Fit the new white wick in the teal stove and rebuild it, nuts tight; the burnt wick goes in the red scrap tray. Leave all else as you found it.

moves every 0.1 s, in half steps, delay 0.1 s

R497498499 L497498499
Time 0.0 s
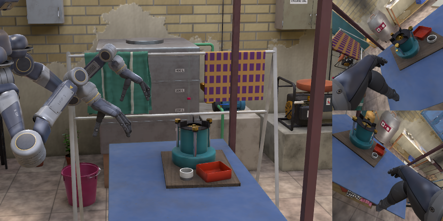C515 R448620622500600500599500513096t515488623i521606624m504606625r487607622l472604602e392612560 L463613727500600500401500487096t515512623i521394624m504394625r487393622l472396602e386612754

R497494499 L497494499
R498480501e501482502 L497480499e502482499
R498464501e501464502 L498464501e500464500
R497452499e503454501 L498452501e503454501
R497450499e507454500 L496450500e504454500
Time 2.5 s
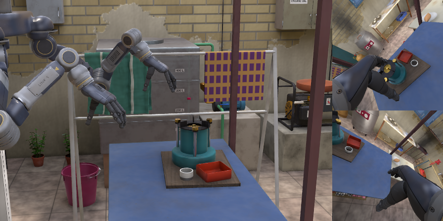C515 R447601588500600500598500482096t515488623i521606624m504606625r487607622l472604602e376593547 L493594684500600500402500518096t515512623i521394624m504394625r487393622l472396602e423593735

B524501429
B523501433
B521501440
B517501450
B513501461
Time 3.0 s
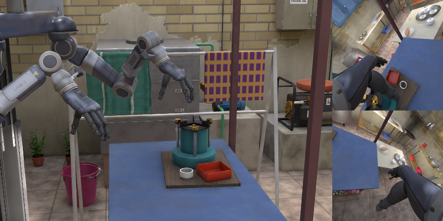C515 R438601561500600500591500458096t515488623i521606624m504606625r487607622l472604602e359593540 L507594643500600500409500542096t515512623i521394624m504394625r487393622l472396602e453593708

B509501473
B505500486
hold
hold
hold
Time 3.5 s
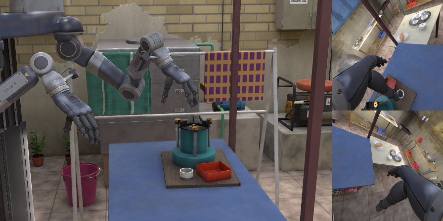C515 R434601555500600500588500452096t515488623i521606624m504606625r487607622l472604602e352593538 L508594631500600500412500548096t515512623i521394624m504394625r487393622l472396602e461593698

hold
hold
hold
Lr500502500
Li501500500m501500500r500520501l501508504
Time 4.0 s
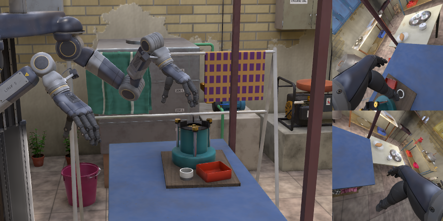C515 R434601555500600500588500452096t515488623i521606624m504606625r487607622l472604602e353593538 L508594631500600500412500548096t515512623i521394624m504394625r487393622l472396602e461593698

Li502500500r501551487l503537506
Li502500500m502500500r502562458l507561486
Lr502542447l506554460
Lr502516462l505527456
Lr501502486l501504474
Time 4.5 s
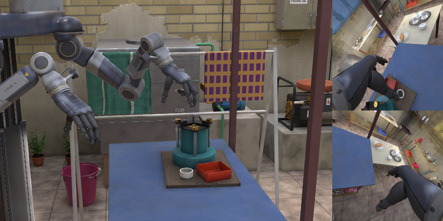C515 R434601555500600500588500452096t515488623i521606624m504606625r487607622l472604602e353593538 L508594631500600500412500548096t515512623i523394624m506394625r489460576l479461579e461593698

Lr500500498l500500491
L498498504t500496501i501507501m500504500r500499496l500499494
L502494511t500488501i501515501m500512500
L506490517i500514501m500512500
L504492514t500487500i500511500m500512500
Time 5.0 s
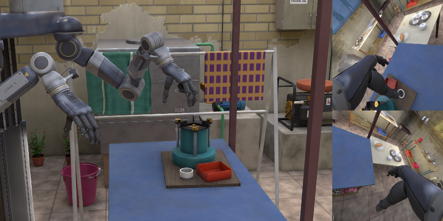C515 R434601555500600500588500452096t515488623i521606624m504606625r487607622l472604602e353593538 L509593632500600500412500548085t515504624i524406626m506402625r490460566l479461560e461593698

Lt500488500i500511500m500512500
Lt500487500i500511500m500512500
Lt500487500i500511500m500512500
Lt500488500i500505500m500512500
Lt500497500i500505500m500505500
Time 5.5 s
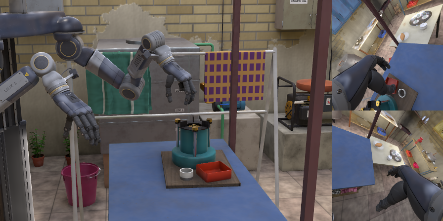C515 R434601555500600500588500452096t515488623i521606624m504606625r487607622l472604602e353593538 L509592633500600500412500548049t515486624i524422626m506420625r490460566l479461559e462593699

L497498502t500498500i500504500m500505500
Lt500501500i500501500m500501500
L497498502t500490499i499505499m500506499r500500499l500500499
Lt500498500i500501500m500501500r499500500l500501500
Lt500492499i500505499m500504499r500500499l500500499
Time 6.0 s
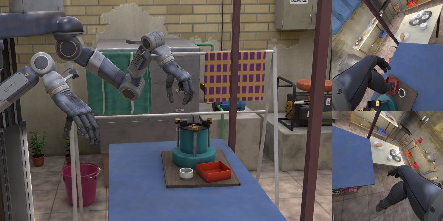C515 R434601555500600500588500452096t515488623i521606624m504606625r487607622l472604602e353593538 L509592634500600500412500548035t515478624i523428625m506428625r490460566l479461559e462593699

Lt500502500i500498500m500498500r500500501l500500501
L500498504i500498500
L514498515
L537496536502500499500e502498506
L559496564504498500500e501498509
L578496590504498500500e500496514
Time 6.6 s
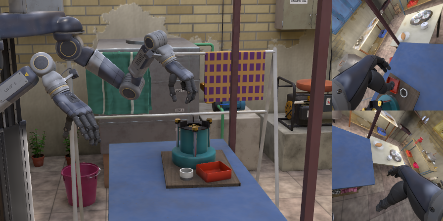C515 R434601555500600500588500452096t515488623i521606624m504606625r487607622l472604602e353593538 L513592637500600501412500548037t515479624i523427625m506427625r490460566l478461560e462593700

L587500615503500501500e500494519
L588508636504502502500e499494522
L582516652e499494522
L569524658500504500500e498496523
L553532656500508500500e499494524
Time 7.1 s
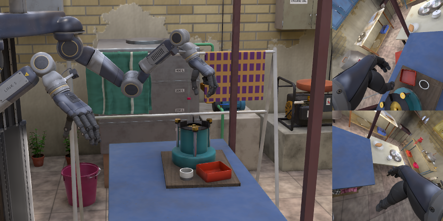C515 R434601555500600500588500452096t515488623i521606624m504606625r487607622l472604602e352593538 L536594670498600504412496548037t515479624i523427625m506427625r490460566l478461560e461591705

L538536642499510498500e499494522
L523538623496508498500e498494520
L511536600496508498500e497496514
L504528573498508497500e499496513
L500518545e498498508
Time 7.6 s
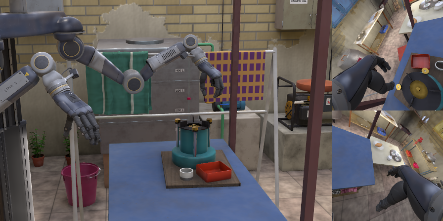C515 R434601555500600500588500452096t515488623i521606624m504606625r487607622l472604602e353593538 L546604707498600501416498555037t515479624i523427625m506427625r490460566l478461560e461590711

L498508520501502497500
hold
L497498499
hold
hold
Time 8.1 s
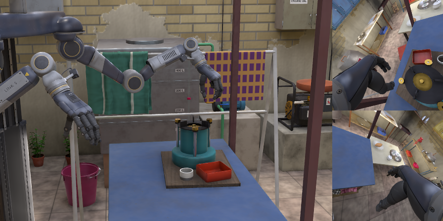C515 R434601555500600500588500452096t515488623i521606624m504606625r487607622l472604602e353593538 L546607713500600500418500557037t515479624i523427625m506427625r490460566l478461560e461590713

hold
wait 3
L494514499
L494536499
L494562499500498500500
L494576499
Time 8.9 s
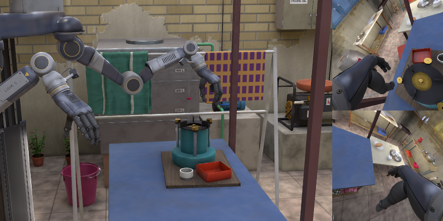C515 R434601555500600500588500452096t515488623i521606624m504606625r487607622l472604602e353593538 L546612713500600500418500557037t515479624i523427625m506427625r490460566l478461560e459592712

L494566499499498498500
L497544499
L497520499
L497504499500500500500
hold
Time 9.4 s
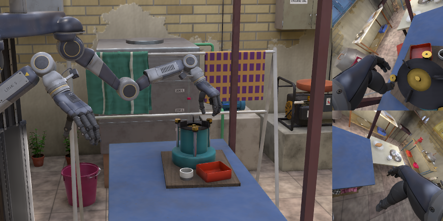C515 R434601555500600500588500452096t515488623i521606624m504606625r487607622l472604602e353593538 L546626712500600500417500556037t515479624i523427625m506427625r490460566l478461560e455598711

hold
hold
L498514501
L498532501t500498500i500503500m500503500
L496536500t500496500i500502500m500501500r500500499l501500499
L497530499t500498500i500502500m500502500l501500500
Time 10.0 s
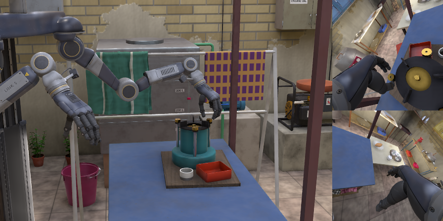C515 R434601555500600500588500452096t515488623i521606624m504606625r487607622l472604602e353593538 L546630713500600500417500556035t515478624i523428625m506428625r490460566l478461560e455598710

L497516499t500495500i500502500m500502500l501500499
Lt501489498i500506499m500506499r500500497l500500498
Lt500498500i500501500m500501500r500500501l500501500
Lt499500501i500502501m500502501r500500501l500500501
Lt499505501i500503501m500503501
Li500505500
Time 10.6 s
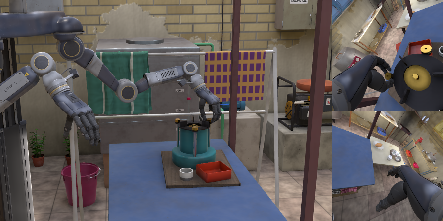C515 R434601555500600500588500452096t515488623i521606624m504606625r487607622l472604602e353593538 L545633712500600500417500556026t515472624i524431625m506431625r490460566l479461559e454600710

Li500507500m500505500
Li500506500m500505500
Li500506500m500501500
Li500507499
Lt500497500i500503499m500503499
